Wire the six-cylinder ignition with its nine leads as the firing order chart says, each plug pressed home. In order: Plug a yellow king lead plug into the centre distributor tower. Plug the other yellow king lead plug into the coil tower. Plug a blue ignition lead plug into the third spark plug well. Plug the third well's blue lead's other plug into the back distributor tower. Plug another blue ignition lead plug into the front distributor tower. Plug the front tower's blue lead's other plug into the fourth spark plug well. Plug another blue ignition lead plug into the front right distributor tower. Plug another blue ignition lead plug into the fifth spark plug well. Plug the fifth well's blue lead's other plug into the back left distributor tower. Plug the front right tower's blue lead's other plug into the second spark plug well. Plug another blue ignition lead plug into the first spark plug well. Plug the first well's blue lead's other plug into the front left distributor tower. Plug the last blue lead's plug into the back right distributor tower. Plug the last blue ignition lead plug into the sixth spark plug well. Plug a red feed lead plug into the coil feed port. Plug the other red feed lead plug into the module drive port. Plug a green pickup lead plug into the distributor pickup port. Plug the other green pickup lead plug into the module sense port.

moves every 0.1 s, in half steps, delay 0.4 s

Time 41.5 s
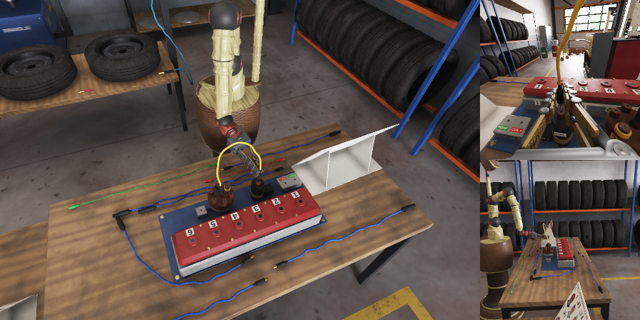C548 R527718435554524419417501444014e490600519

R500498500
R498496499
hold
hold
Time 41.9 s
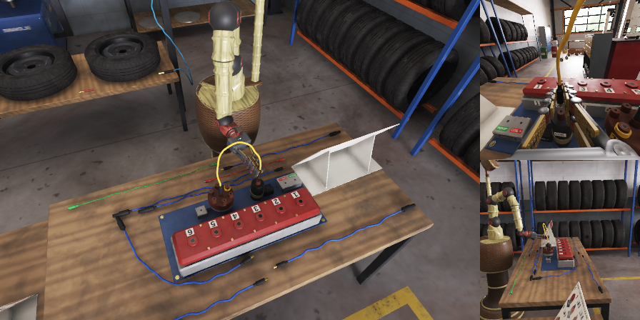C548 R527718435554524419417501445014e490600518

hold
R499500504
R499504504
R498508503
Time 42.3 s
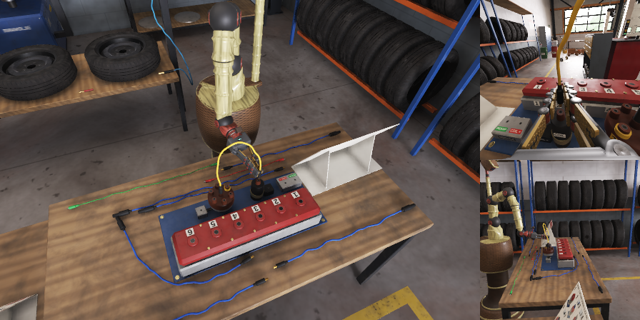C548 R527718434554524419417501445014e490600518

R498508503
R498510506
R499508504
R498508503
R499508502
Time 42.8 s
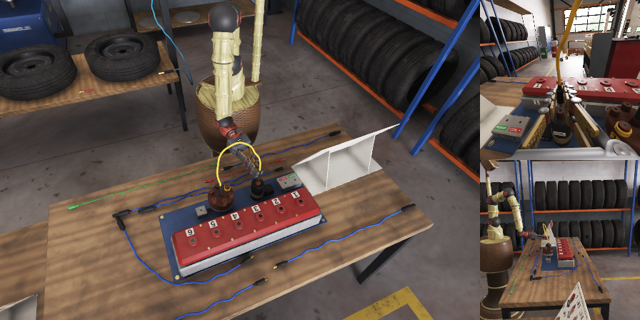C548 R527719434554524419417501445014e490601518

R499508502
R501508503
R500510500
R500512500
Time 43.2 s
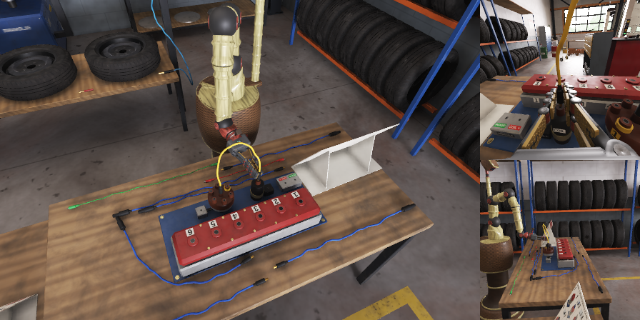C548 R526722435554524419417501445014e490603516

R500512500
R500514500
R500516500
R500520500
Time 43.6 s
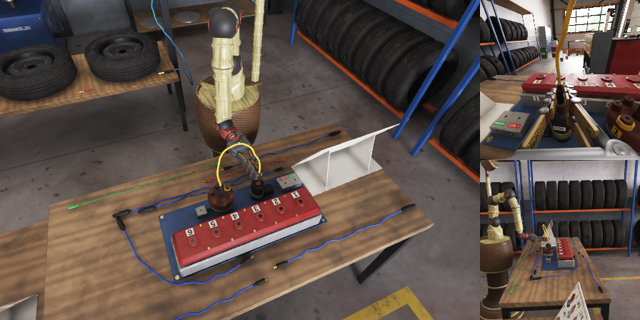C548 R527724435554524419417501445014e490605514

R500522500
R500520500
R500498500500500500500
R500498500503500502500
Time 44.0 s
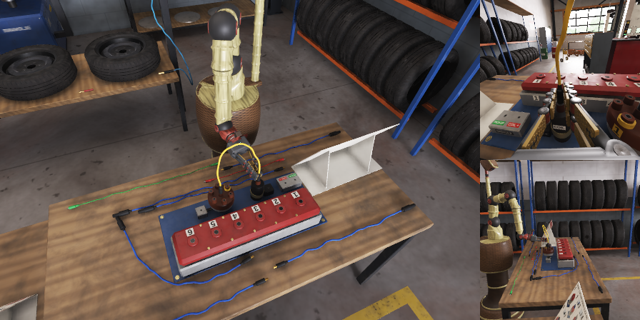C548 R527725435554523419417501445014e490607513

hold
hold
hold
hold
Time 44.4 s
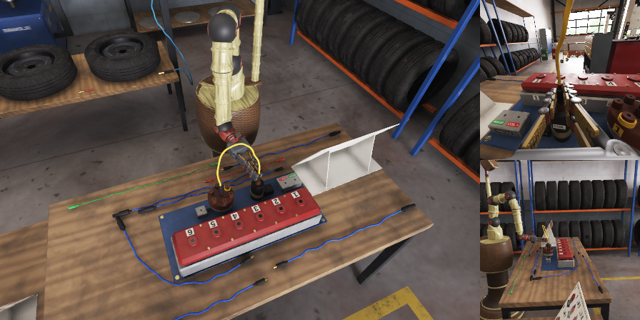C548 R526725435554522419417501444014e490608512

R498496499502502501500
R498492499
hold
hold
hold
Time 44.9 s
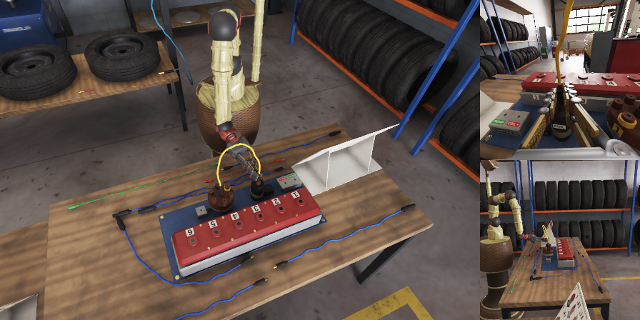C548 R527725435554523419417501444014e490607513

R500496500
R500498500500500500510
R500498500500500500508
hold
hold
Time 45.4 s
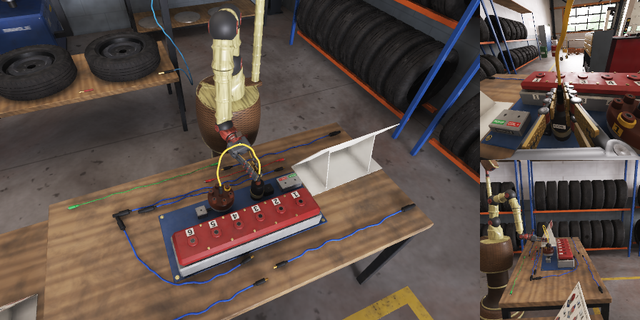C548 R527725435554524419417501445014e490606513

hold
R499498502
hold
hold
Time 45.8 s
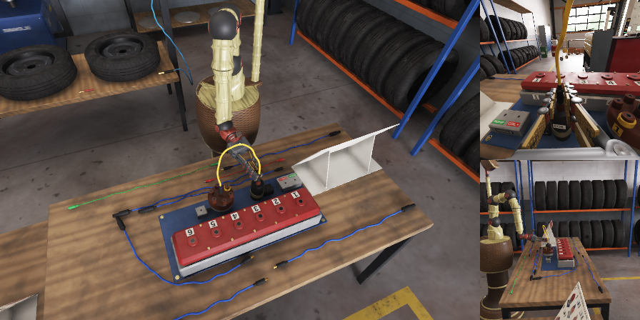C548 R527725435554524419417501445018e490606513

hold
hold
hold
R499496504
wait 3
R489494521
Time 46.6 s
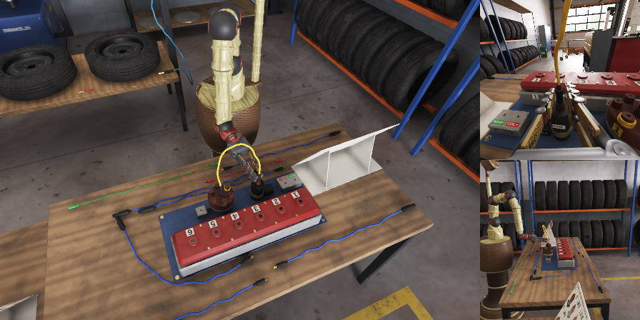C548 R526725435554524419417501445022e490606513

R473490542
R456484564
R447482578
R440486581499500502500
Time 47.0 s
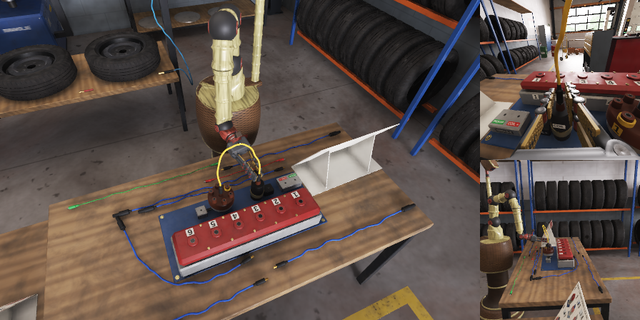C548 R526725435554524419417501445022e490606513

R436490573502500504500
R426496545513498509500
R417500518523496515500
R413500498527496520500
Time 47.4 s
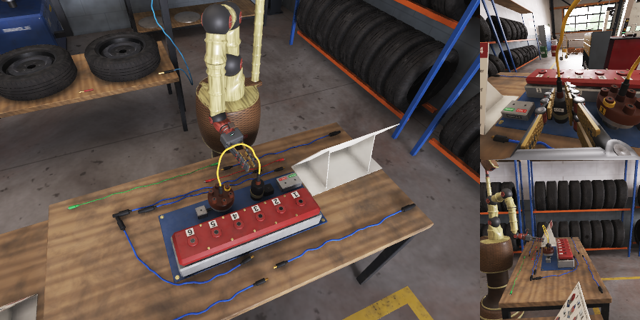C548 R517723449553525419416501445022e484603519

R414500492529498521500
R418500490531498522500
R421500489531498522513
R426498490527498520500
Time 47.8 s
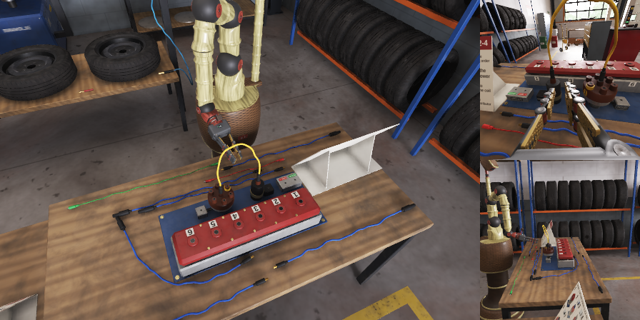C548 R502722457552537423417500444022e474596528

R434496491522500517500
R452498493517500514500
R467496495512500510500
R482496498507500507500
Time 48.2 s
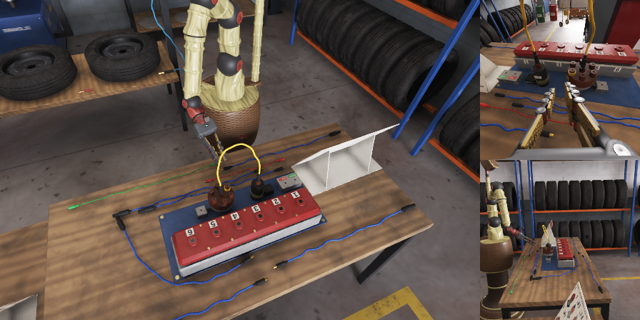C548 R485723455547559434418501442022e471586535

hold
hold
hold
B500496500
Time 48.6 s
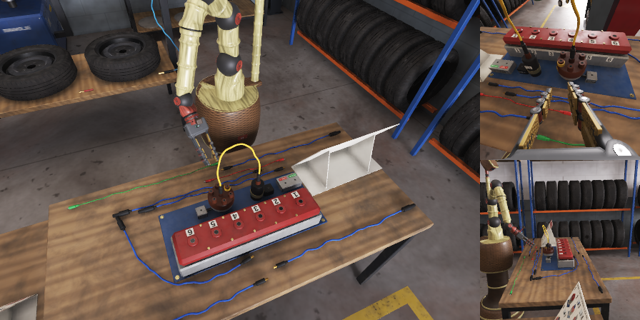C548 R476723453542569442419501442035e470582536

B499486500
B498473500
B498461500
B498455500
